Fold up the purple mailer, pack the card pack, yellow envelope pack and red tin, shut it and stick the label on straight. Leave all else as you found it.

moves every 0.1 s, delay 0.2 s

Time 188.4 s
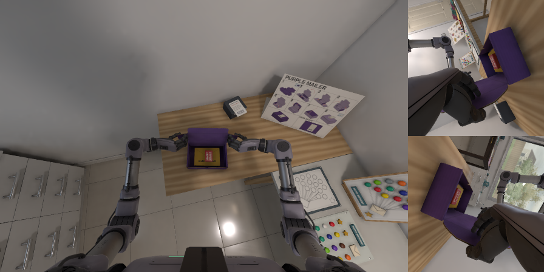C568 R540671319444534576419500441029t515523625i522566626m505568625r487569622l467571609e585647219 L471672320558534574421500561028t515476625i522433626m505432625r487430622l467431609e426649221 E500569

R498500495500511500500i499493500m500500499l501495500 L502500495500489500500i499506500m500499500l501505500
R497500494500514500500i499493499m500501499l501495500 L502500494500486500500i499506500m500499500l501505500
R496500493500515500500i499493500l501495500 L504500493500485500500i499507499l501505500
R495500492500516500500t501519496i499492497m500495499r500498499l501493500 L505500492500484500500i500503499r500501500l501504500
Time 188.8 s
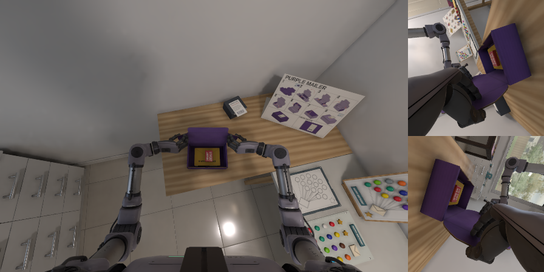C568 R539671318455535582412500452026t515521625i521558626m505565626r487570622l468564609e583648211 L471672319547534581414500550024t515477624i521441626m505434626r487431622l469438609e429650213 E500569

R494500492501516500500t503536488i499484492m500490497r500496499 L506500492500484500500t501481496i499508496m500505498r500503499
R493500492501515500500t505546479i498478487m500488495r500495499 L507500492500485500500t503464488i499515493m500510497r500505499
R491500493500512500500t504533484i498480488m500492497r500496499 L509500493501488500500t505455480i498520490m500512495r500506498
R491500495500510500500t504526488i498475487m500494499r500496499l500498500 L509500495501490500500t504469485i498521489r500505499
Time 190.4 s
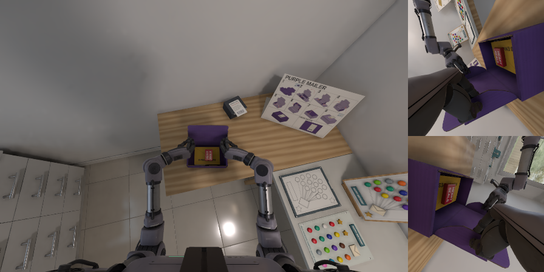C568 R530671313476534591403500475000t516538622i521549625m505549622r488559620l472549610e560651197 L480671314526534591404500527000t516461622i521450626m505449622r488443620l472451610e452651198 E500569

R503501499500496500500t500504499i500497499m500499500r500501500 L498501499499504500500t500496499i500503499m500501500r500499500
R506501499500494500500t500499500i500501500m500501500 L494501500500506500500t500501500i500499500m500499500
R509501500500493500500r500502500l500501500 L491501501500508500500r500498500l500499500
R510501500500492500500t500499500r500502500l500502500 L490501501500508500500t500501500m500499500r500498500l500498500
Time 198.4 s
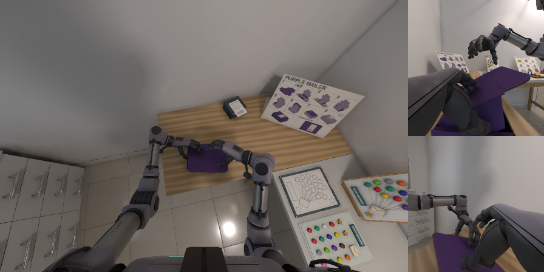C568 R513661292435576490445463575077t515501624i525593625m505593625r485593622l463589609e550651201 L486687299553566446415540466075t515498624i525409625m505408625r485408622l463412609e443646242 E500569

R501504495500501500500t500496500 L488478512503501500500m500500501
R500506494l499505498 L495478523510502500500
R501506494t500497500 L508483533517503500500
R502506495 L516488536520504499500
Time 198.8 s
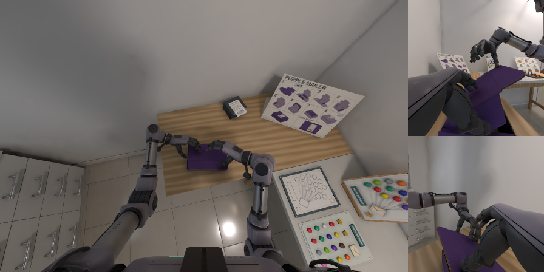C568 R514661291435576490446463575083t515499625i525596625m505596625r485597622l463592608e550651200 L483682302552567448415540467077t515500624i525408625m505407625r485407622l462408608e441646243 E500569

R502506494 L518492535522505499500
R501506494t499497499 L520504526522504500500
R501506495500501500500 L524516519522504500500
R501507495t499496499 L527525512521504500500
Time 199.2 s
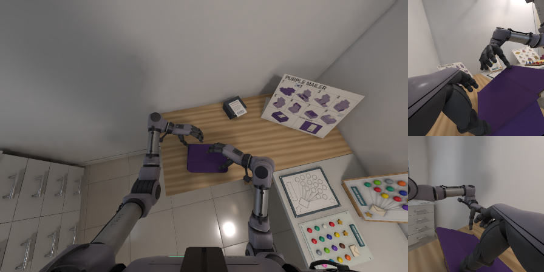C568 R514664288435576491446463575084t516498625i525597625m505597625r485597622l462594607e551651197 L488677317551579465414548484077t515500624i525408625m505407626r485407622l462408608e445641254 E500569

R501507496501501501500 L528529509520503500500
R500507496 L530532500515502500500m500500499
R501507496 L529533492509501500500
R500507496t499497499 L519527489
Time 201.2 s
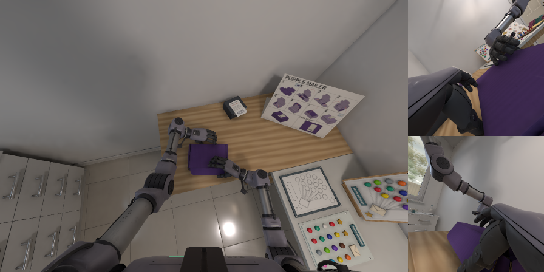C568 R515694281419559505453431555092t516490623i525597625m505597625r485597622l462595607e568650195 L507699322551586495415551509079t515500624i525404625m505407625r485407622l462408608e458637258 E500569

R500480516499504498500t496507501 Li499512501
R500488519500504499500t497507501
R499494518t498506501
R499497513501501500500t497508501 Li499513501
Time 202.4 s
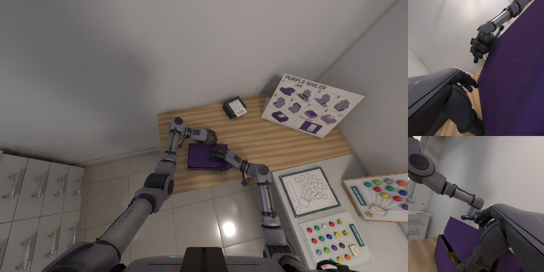C568 R516684291422562507455436563091t519491623i525596625m505597625r485597622l462594607e566650196 L507699322552585495415552508078t515500624i525407626m505407625r485407622l462408608e458637258 E500569

R500500500495504495500t496504501i500495500m500495500r500495500l501496500 Li499514500
R501502501494505494500i500495500m500495500r500495500
R501503501492507494500t498507501i500498500m500499500r501494500l501497500
R501505500491507494500t498522502i499492500m500496500l500499500
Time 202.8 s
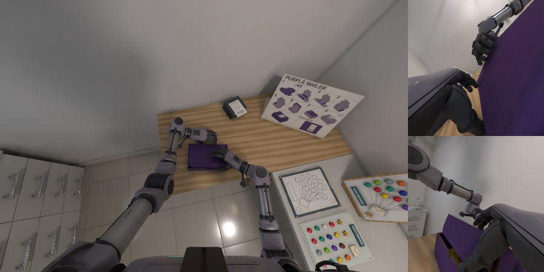C568 R516685291427568507456445571079t517494624i524587625m505588625r486588622l464585609e562650193 L508699322552585495415552509078t515500624i525406625m505407625r485407622l462408608e458637257 E500569

R501505499490506494500t499538499i499485499m500493499
R501505495490505494500t501548494i498478497m500488498r501493500
R500503489491502495500t502536494m500487498r501490499 Li499515500
R500502486491500495500t502532488i498476495m500476497r500495500l501497500 Li499515501
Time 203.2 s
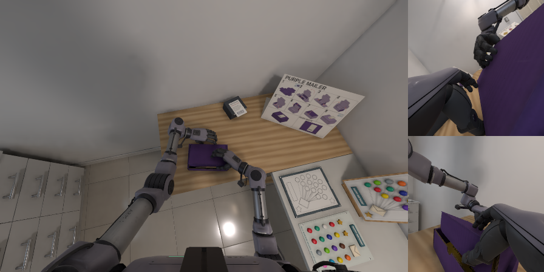C568 R517687290432574505459457581051t516515626i523577625m505585625r486586622l464584610e557650191 L508699322552586495415552509078t515500624i525406625m505407625r485407622l462408608e458637257 E500569

R500504486490499495500t501518493i499482497m500478498l501494500
R499507488488499495500t500509496i499486498m500480498r500497500l502492500
R498512491487497494500t500499500i499492499m500483498r500498500l500499500
R498514496487496494500t500498500i500498500m500485498r500499500 Li499511500
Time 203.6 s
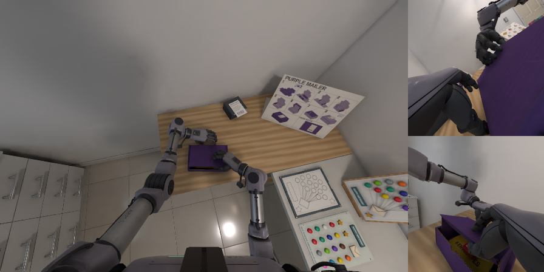C568 R517686287436577499459467585030t516530623i522568625m505582626r486586622l465580609e551649188 L507699322551586494415552510077t515500624i524409626m505407625r485407622l462408608e458637257 E500569

R498515498488497495500t500501499i500504501m500487498
R498512501491498497500t500504499i500505501m500494499r500499500l500499500 L499502496
Rt500493500i501514501m500510500r500499500l499504500 L499496497i499510501
R499500498t500497501i501509501m500506501r501488500l501495500 L496486500i499508501
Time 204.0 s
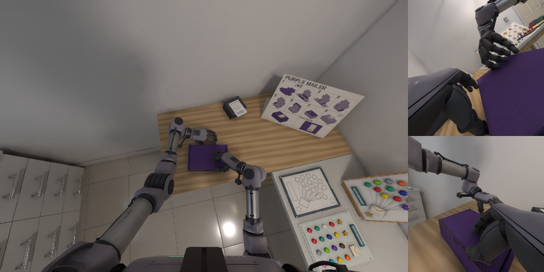C568 R517691287442581487455482587029t515523624i522565625m505568625r486586622l465579609e546650193 L507699322551586495415551509076t515500624i524410625m505407625r485407622l462408608e458637257 E500569

R499493498t500496500i501508500m500506500r501492500l501497500 L490475505
R499492500t499495500i501507500m500506500r500499500l500499500 L491479506i501494499
R499495501499500500500t499491500i501509500m500509500r499507500l499505500 L496491503i501491499
Ri501507500l499505500 Li501491499
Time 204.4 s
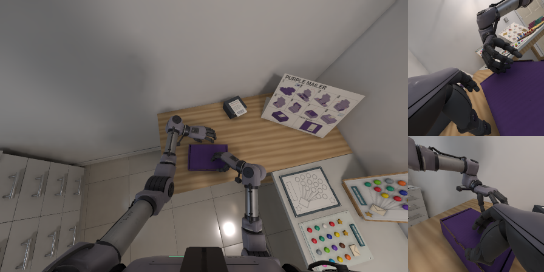C568 R517689286443581485454484588046t515517624i523577625m505577625r486578622l466577610e546650194 L504691323550587495414550510073t515500624i524417626m505407625r485407622l462408608e458639255 E500569

R500500499m500504500l499505500
hold
R502496500 L497496500
R511483499 L485480499
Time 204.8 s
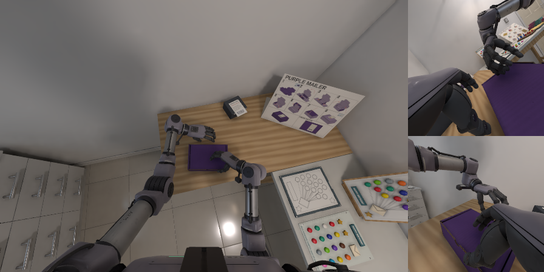C568 R517689286443581485455484588060t514510624i524584625m505584625r486584622l464584610e545650194 L504691323550587494414550510077t515500624i525408625m505407625r485407622l462408608e458639255 E500569

R519472499 L475467499
R514480499 L482477499
hold
L499500500
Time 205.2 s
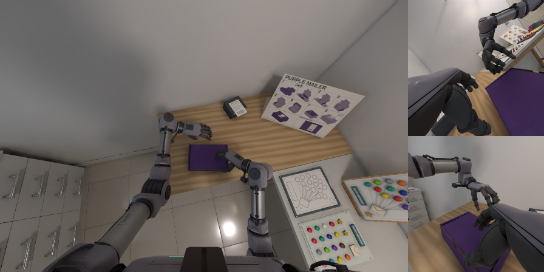C568 R522680286443581485455485588060t514509624i524584625m505584625r486584622l464585610e552650193 L497681323550587495414550510077t515500624i525408625m505407625r485407622l462408608e454641252 E500569

hold
hold
R502500502501500500500t501502500 L499500498t500499500i500501500m500501500r500501500l501504502
R513500512507499501500t501505500i500496500m500496500r500496500l501497500 L494498487500498497500t500495500i500505500m500504500r500504500l502509502
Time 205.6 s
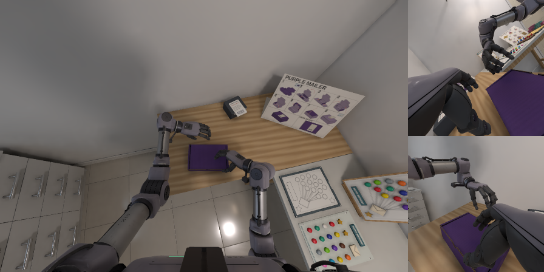C568 R522680286443581485454485588060t514509624i524584625m505584625r486584622l464585610e552650193 L497681323550587494414550510077t515500624i525408625m505407625r485407622l462408608e454641252 E500569

R526499523514499502500t500508500i499493500m500493500r501493500l501494500 L488496476500495493500t500492500i499508500m500508500r501507500l503512501
R532499527517499502500t500510500i499490500m500490500r501490500l502491500 L487496469500494491500t500490500i499510500m500510500r501510500l502512500
R532499527518499502500t500501500i500497500m500497500r500495500l501494500 L486495468500494492500t500489500i499510500m500511500r501511500l502510500
R532499528518499502500t501511498i500495499m500497499r500495500l501495500 L484495469500494492500t500489500i499510500m500511500r501511500l502509500
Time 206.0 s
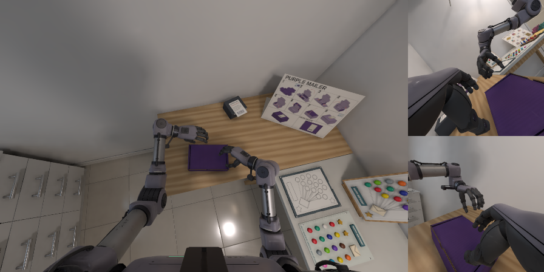C568 R529680293442581495454472584049t515515624i523579625m505579625r486579622l465580610e563650195 L494680316555583497417555506065t515494624i524414625m505413625r486412622l465419609e450645245 E500569

R532501528518499502500t500499500i500499500m500498500r500498500l500501500 L485495469500494491500t500489500i499511500m500511500r501510500l502510500
R531504528518499502500t500502500i500496500m500495500r500497500l500498500 L485495468500494491500t500490500i499511500m500510500r501510500l502510500
R531507528518499501500t500503500i500498500m500499500l501497500 L485495468500494491500t500490500i499511500m500510500r501511500l502510500
R532511529518499501500t501522495i499490498m500496499 L485496468500494491500t500490500i499511500m500510500r501511500l501505500
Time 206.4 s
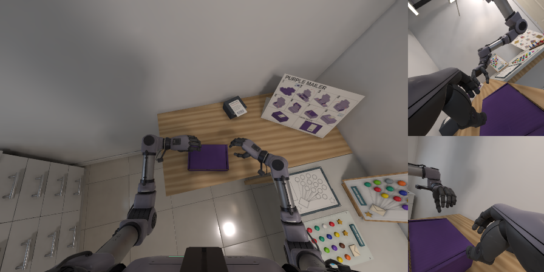C568 R543680306439578515453449572038t515521624i523574625m505574625r487573622l466575610e584647201 L488677303565576503424565499037t515480624i523428625m505427625r487426622l468432609e441650227 E500569

R532515529518499502500t500501500i500499500m500498500l500499500 L486496469500494491500t500490500i500505500m500510500l501503500
R531518528518499502500t500505500i500496500m500496500 L486495470500494491500t500496500i500505500m500505500r500505500
R530520527517499501500t499489502i500504501m500500501 L486495471500494492500t500496500m500503500r500503500
R525518523515499501500 L491497482500496495500t501497499i500502499
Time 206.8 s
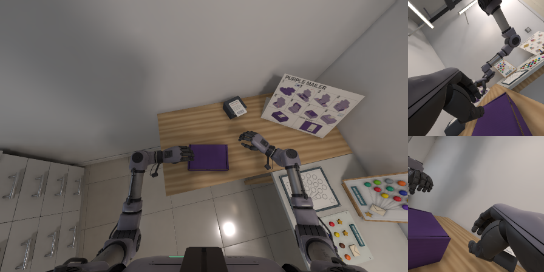C568 R557685319437570534453431555024t516530623i522569625m505571625r487572622l467572610e595643213 L482675290573568510433574492014t515468624i522439625m505439625r488438622l469439610e428650209 E500569

R521516520512499501500 Lt501489497i500505498m500503499
R520515519511499501500m500501500 Lt500499500i500500501m500501500r500501500
R514510513507499500500 Lt500496499i500502500m500501500
R505504504502500500500 Lt500504502i500498501m500499501r500499500
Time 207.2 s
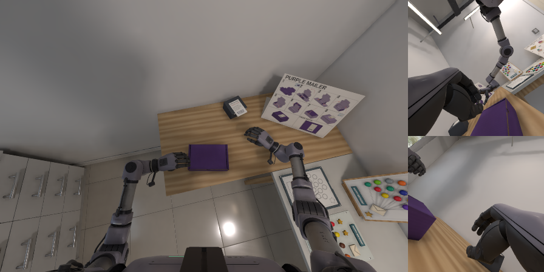C568 R568692329435560547454420539033t515523624i523571625m505571626r487572622l467572610e595640233 L479673284576563514438577489003t515461623i521444624m505442625r488441622l469440610e420647199 E500569

L499501498t500503501r500500499
Lr500501500
R500501501500500499500 Lr500501500
B506500500
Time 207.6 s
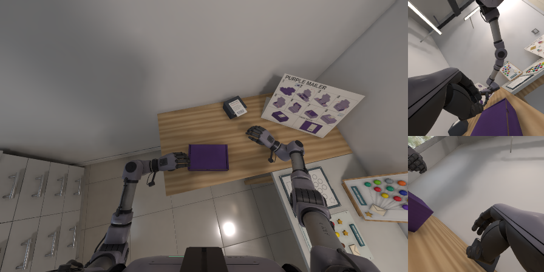C569 R570693331434557549455418535034t515522624i523571625m505571626r487572622l467572610e594636243 L479674284576563513438577489007t515464624i521442626m505442626r488441621l469440610e420647199 E500569

B519499500
B535499499
B547498499
B554498499
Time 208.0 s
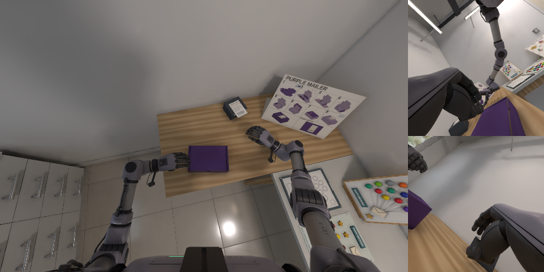C569 R570694331435558549454418535034t515522624i523571625m505571626r487572622l467572610e593636242 L479674283576563513438577489008t515465624i521442626m505441626r488442621l469440610e420647198 E500569

B553498499
B545499499
R500501497 B533499499
B517499499
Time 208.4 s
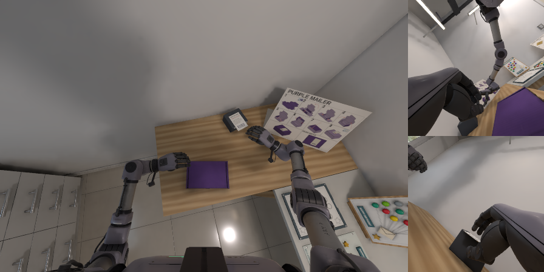C568 R570693332435558549454418535034t515522624i523571625m505571626r487572622l467572610e593636240 L479674284576563513438578490008t515465624i521442626m505441626r488442621l469440610e420648196 E500569

hold
hold
hold
hold
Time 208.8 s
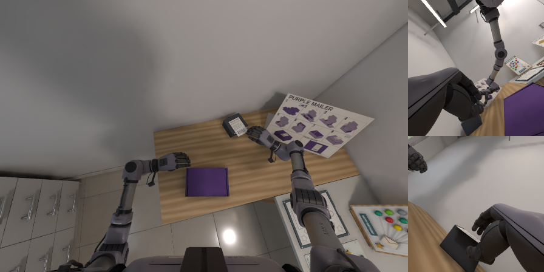C568 R570693331435558549454418535034t515522624i523571625m505571626r487572622l467572610e594636243 L479674284576563513438577489008t515465624i521442626m505441626r488442621l469440610e420647199 E500569

hold
hold
R490500505m500499499r500499500
R481500510t500503500i500497500m500495499r500495500l501496500
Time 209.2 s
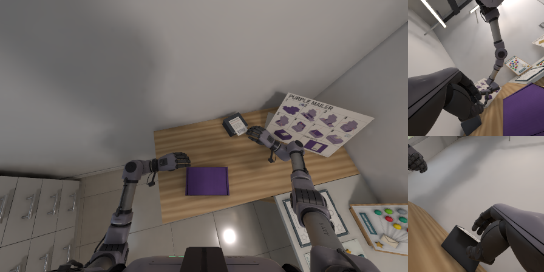C568 R570693331435558549454418535034t515522624i523571625m505571626r487572622l467572610e594636243 L479674284576563513438577489008t515465624i521442626m505441626r488442621l469440610e420647199 E500569

R480500512t500504500i500496500m500495500r500495500
R485500511i500496500r500494500l501496500
R491500508t500503500i500496500m500496500r500494500l501495500
R494500504t500503500i500496500m500495500r500494500l501494500
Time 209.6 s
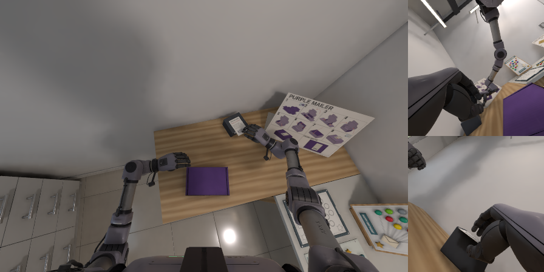C568 R563694335435558549454418535027t515525624i522568625m505567625r487567622l467569610e590637245 L479674284576563513438577489008t515465624i521442626m505441626r488442621l469440610e420647199 E500569

R497500502i500496500m500495500r501494500l501494500
Rt500503500i500496500m500495500r501494500l501494500
Rt500503500i500496500m500495500r501494500l501494500
Rt500504500i500495500m500495500r501494500l501494500
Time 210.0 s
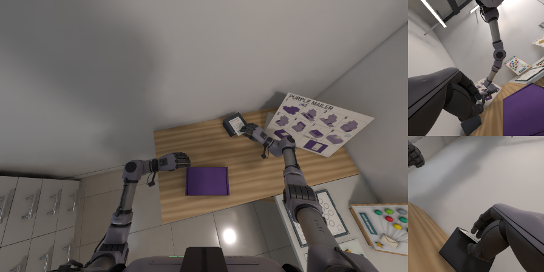C568 R561694337435558549454418535019t515528624i522563625m505561625r488559622l469562610e588637247 L479674284576563513438577489008t515465624i521442626m505441626r488442621l469440610e420647199 E500569

Rt500504500i500495500m500495500r501494500l501493500
Rt500504500i500495500m500495500
Rt500504500i500495500m500495500
Rt500504500i500495500m500499500r500499499
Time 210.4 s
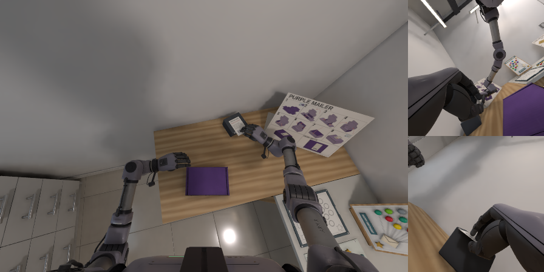C568 R561693337435558549454418535009t515533624i521558625m505555625r489552622l471554610e588637247 L479674284576563513438577489008t515465624i521442626m505441626r488442621l469440610e420647199 E500569

Rt500505500i500495500m500500499
Rt500506500i500498500
Rt501505499i500497499m500496499l501497500
Rt501508497i500495498
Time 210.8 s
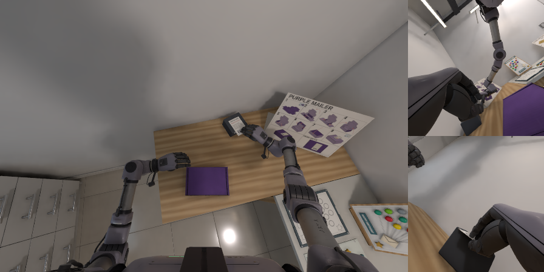C568 R561693337435558549454418535005t515534625i521554626m505555626r489551622l471552610e588637247 L479674284576563513438577489008t515465624i521442626m505441626r488442621l469440610e420647199 E500569

Rm500496499l501497499
R499501500
R500499500
R501496498t501507498i500495498m500496499r500499500
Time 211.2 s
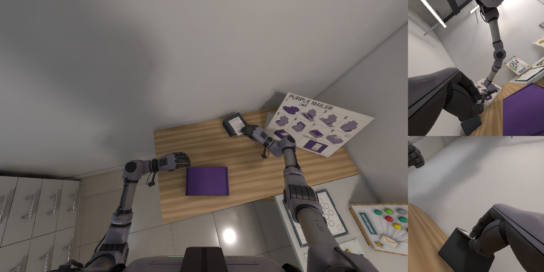C568 R561693337435557549454418534002t515536624i521553626m505554626r489551621l472548609e588637247 L479674284576563513438577489008t515465624i521442626m505441626r488442621l469440610e420647199 E500569

R502491496500500500500t501507498i500494497
R504485492t501508498i499492497m500497499
R506478488t501508498m500497499r500499499
R505469486i500495498m500497498
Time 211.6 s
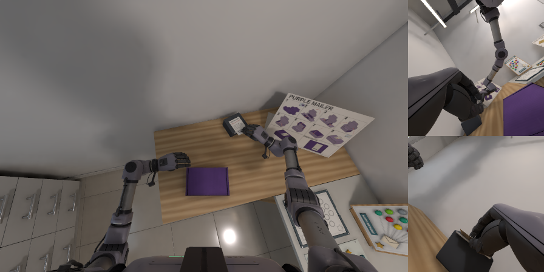C568 R562690336435557549454418535000t515539623i521551625m505551625r489550621l472548609e589638243 L479674284576563513438577489008t515465624i521442626m505441626r488442621l469440610e420648199 E500569

R501465484500500501500t501508497i500494498m500496498
R486472478499502502500t501509497
R470486474498504504500r500501500
R459496472497505505500
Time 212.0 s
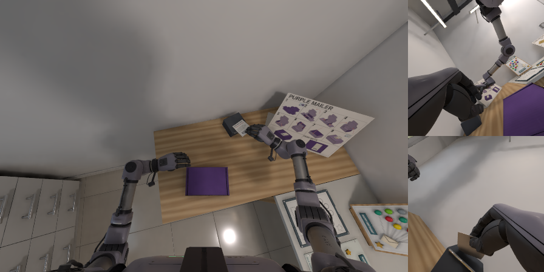C568 R563677330435558549454418535000t515539623i521550625m505551625r489549621l472548609e597640228 L479674284576563513438578489008t515465624i521442626m505441626r488442621l469440610e420647199 E500569

R457499473497505505500
R458501474498505505500
R457502473498505505500
R455502472497505504500
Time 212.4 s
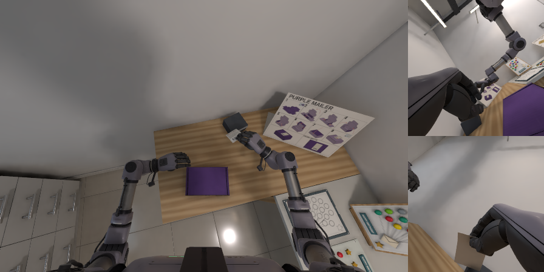C568 R544675317435555552464417543000t515539624i521550625m505551625r489550621l472548609e589645207 L479674284576563513438578489008t515465624i521442626m505441626r488442621l469440610e420647199 E500569

R457501473497505504500
R458501474497505505500
R457502474497505505500
R456502473497505504500
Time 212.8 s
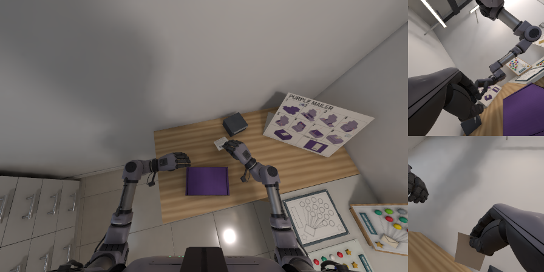C568 R527676307436554555472417548000t515539624i521550625m505551625r489550621l472548609e575648195 L479674284576563513438577489008t515465624i521442626m505441626r488442621l469440610e420647199 E500569

R460501475497504504500
R476501485498502502500
R492500495
R501500500500500500500
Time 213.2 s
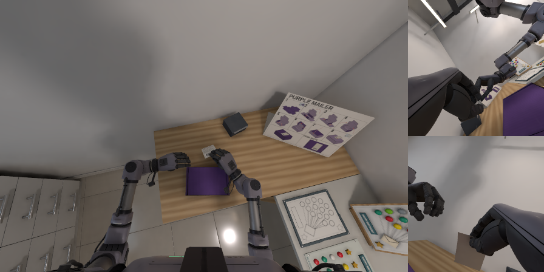C569 R509676296436552557481418554000t515539624i521550625m505551625r489550621l472548609e551647182 L479674284576563513438577489008t515465624i521442626m505441626r488442621l469440610e420647199 E500569

R501500501
hold
R500499500
R500492500
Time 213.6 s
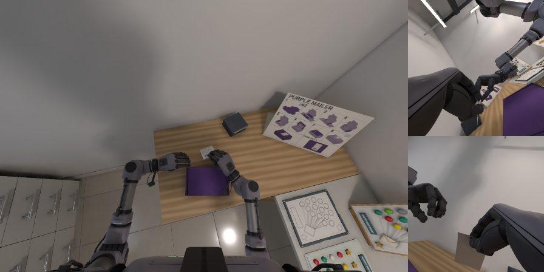C568 R509676296437552557481418554000t515539624i521550625m505551625r489550621l472548609e548646180 L479674284576563513438577489008t515465624i521442626m505441626r488442621l469440610e420647199 E500569

R500487500
R500490500
hold
hold
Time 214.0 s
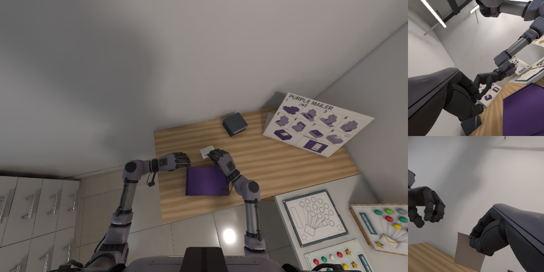C568 R509673296437552557481418554000t515539624i521550625m505551625r489550621l472548609e547645180 L479674284576563513438577489008t515465624i521442626m505441626r488442621l469440610e420647199 E500569

R500500500
B499501499
B493505491
B482512476
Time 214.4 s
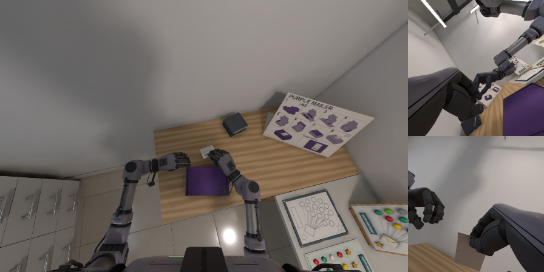C568 R509672296437552557481418554000t515539624i521550625m505551625r489550621l472548609e546645179 L479674284576563513438577489008t515465624i521442626m505441626r488442621l469440610e420647199 E500569

B470521459
B460529446
B455533438
B453535434
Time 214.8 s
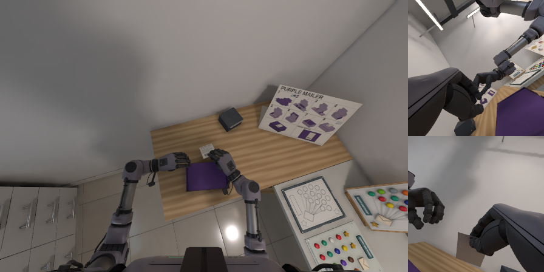C568 R509672296437552557480418554000t515539624i521550625m505551625r489550621l472548609e548645182 L479674284576563513438578489008t515465624i521442626m505441626r488442621l469440610e421648200 E500569

B455534436
B461530445
B469523457
B481514473
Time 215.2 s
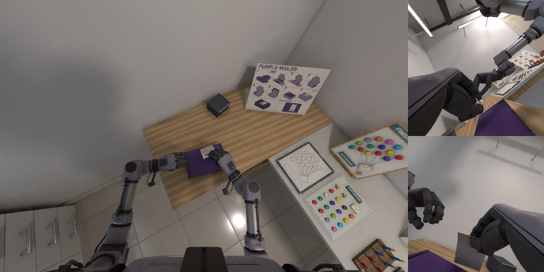C569 R509672295437552557481418554000t515539624i521550625m505551625r489550621l472548609e548645183 L479674283576563513438577489008t515465624i521442626m505441626r488442621l469440610e422647200 E500569

B493505489
hold
hold
hold
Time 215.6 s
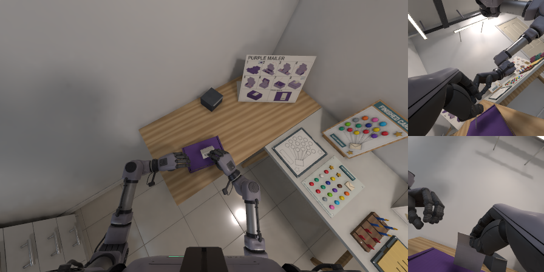C569 R509672295437552557481418554000t515539624i521550625m505551625r489550621l472548609e546645179 L479674283576563513438577489008t515465624i521442626m505441626r488442621l469440610e420647199 E500569

hold
hold
R500501500 L501501502
R500508501 L503504510
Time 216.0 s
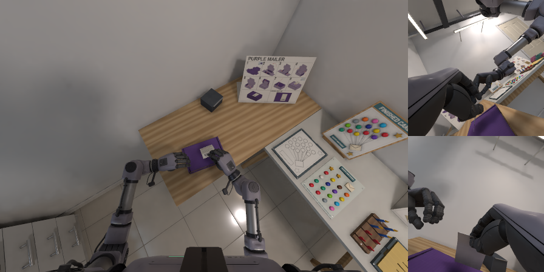C568 R509672296437552557481418554000t515539624i521550625m505551625r489550621l472548609e546645179 L479674284576563513438577489008t515465624i521442626m505441626r488442621l469440610e420647199 E500569

R499516502 L505507520
R500519503 L507508526
R499519502 L507509526
R499519500 L507510525
